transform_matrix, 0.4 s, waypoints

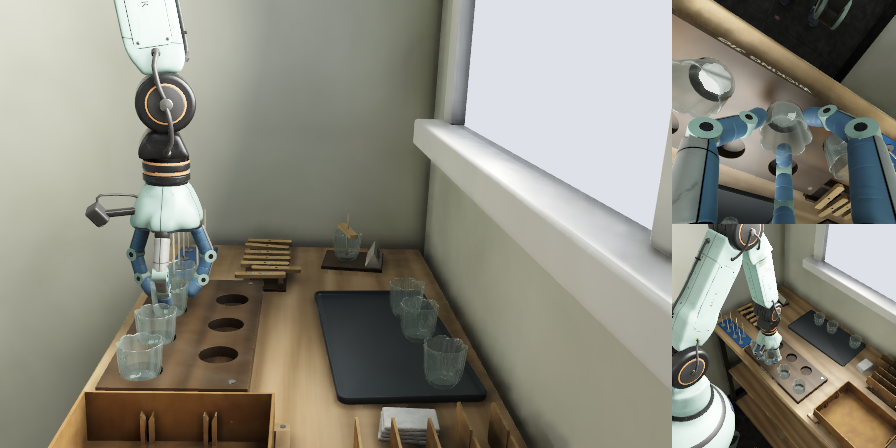R 313 46 51, 0 0 -100, 0 100 0, 42, tips 0 -28 146, 25 15 146, -26 15 146. Base. Camera 475 -847 390, 6 96 -26, 100 -5 4
matrix: -1.000 0.000 -0.004 0.313 0.000 1.000 0.003 0.046 0.004 0.003 -1.000 0.051; gripper: 0.042; thumb: 0.000 -0.028 0.146; index: 0.025 0.015 0.146; middle: -0.026 0.015 0.146
base: 0.000 0.000 0.000

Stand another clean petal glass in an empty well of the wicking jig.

matrix: -1.000 0.000 0.000 0.313 0.000 1.000 0.000 0.046 0.000 0.000 -1.000 0.047; gripper: 0.046; thumb: 0.000 -0.031 0.146; index: 0.028 0.017 0.146; middle: -0.029 0.016 0.146
base: -0.001 0.000 0.000
